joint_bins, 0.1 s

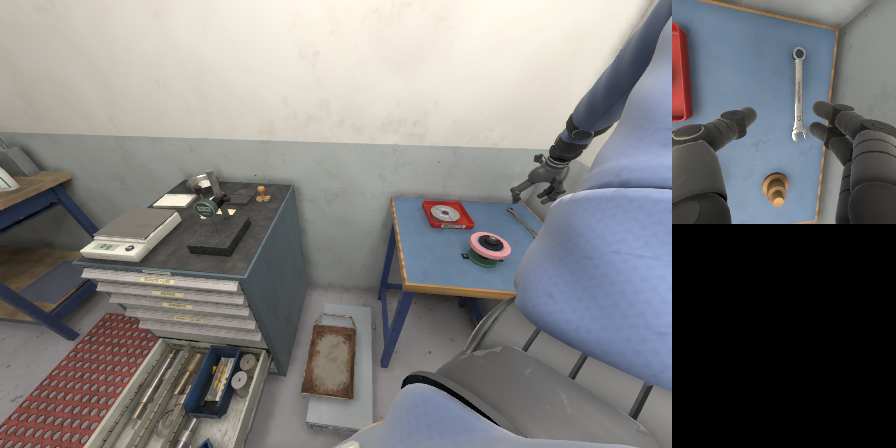R joints -18 135 -63 90 -1 23 -127, 369 -1098 150, 12 -31 -94, -59 -79 18, 70, tips 0 -47 175, 15 46 177, -15 46 177. Torso joints 651. Base. Head -32 38. Camera 127 -55 629, 67 -41 -63, -52 -85 0

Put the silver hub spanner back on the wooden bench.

132 135 127 140 126 113 127 118 128 128 128 128 128 128 128 128 128 128 128 128 128 128 128
